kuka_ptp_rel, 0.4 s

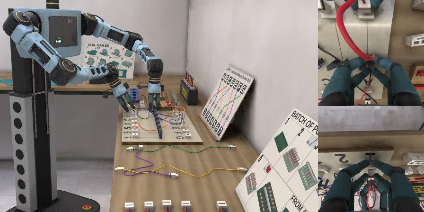R joints 45 -7 -91 83 19 -72 -27, 364 197 45, 41 31 -86, -54 84 4, 4, tips 18 -10 132, 19 10 131, -19 12 132, -19 -13 132. L joints 59 54 -83 93 70 -73 -17, 466 271 40, 0 0 -100, -53 85 0, 0, tips 19 6 130, 19 -9 130, -19 -8 130, -19 8 129. Torso joints 761. Base. Camera 1343 -1389 509, -44 87 -24, 89 46 3

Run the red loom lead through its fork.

R: PTP_REL {A1 -0.23, A2 -0.20, A3 -0.17, A4 -0.77, A5 -0.19, A6 0.58, A7 -0.02}
R: GRIP(5.1)
